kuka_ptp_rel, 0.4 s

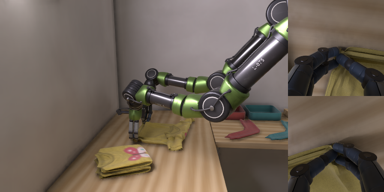R joints 9 33 64 40 -91 93, 691 -243 31, 9 -1 -100, -17 -99 0, 0, tips 0 -6 145, 12 3 147, -12 4 145. L joints -17 33 65 34 -75 113, 670 -20 30, 9 1 -100, 18 -98 0, 0, tips 0 9 144, 12 -3 146, -12 -1 145. Torso joints 577. Base. Camera 283 991 467, 31 -92 -23, -95 -31 -3

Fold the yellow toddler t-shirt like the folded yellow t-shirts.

R: PTP_REL {A1 0.35, A2 -5.37, A3 12.85, A4 0.20, A5 -2.39, A6 2.23}
R: GRIP(0.6)
L: PTP_REL {A1 -1.85, A2 -4.85, A3 12.23, A4 -3.14, A5 -2.31, A6 3.00}
L: GRIP(0.3)
